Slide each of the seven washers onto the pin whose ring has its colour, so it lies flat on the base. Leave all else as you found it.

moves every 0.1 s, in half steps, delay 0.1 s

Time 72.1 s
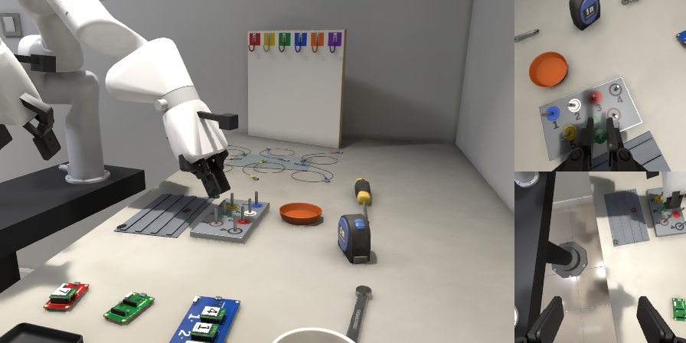C517 R412541415512590541592506461089e305459417 L482567451540587470438502422017e382476526

hold
hold
L500500500
hold
L500502500
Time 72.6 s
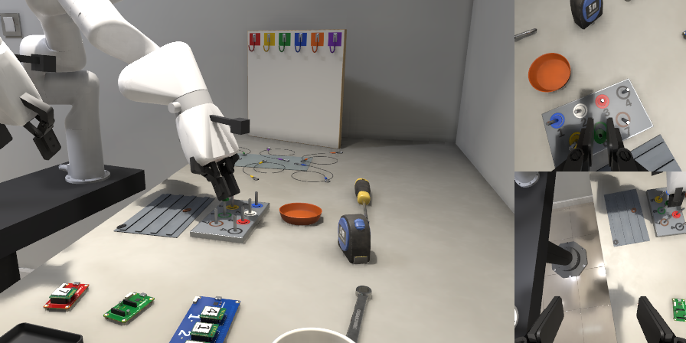C517 R412541415512590542592506461089e305459417 L484569452538587469436500423017e387476526

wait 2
L499502498
hold
L500504500
L500504500
L500508500
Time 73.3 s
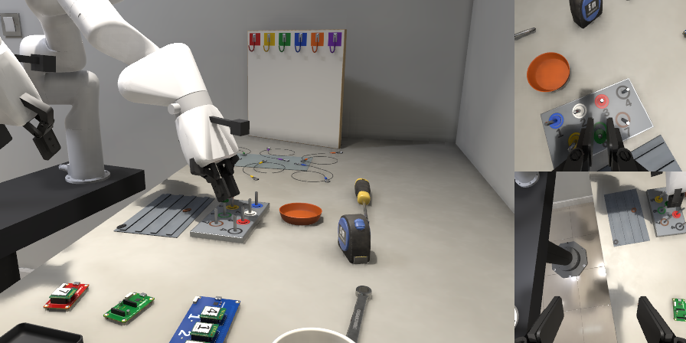C517 R412541415512590542592506461089e305459417 L484570451538587469436500423017e387477526

L498512501
L500516500
L500522500
L500526500
L500522500
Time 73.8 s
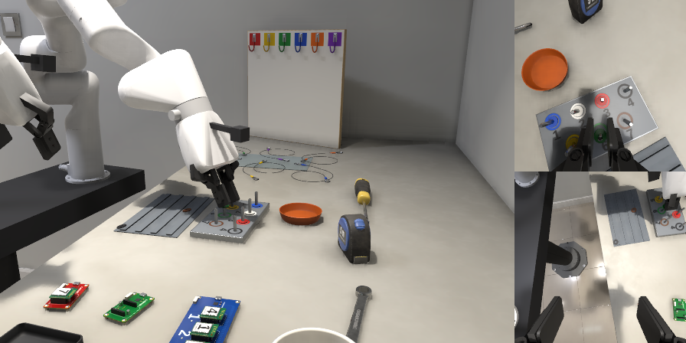C517 R412541415512590542592506461089e305459417 L484573451538587469436500423017e388478525

L501518502
L500510500
hold
L500500500500500500517
hold
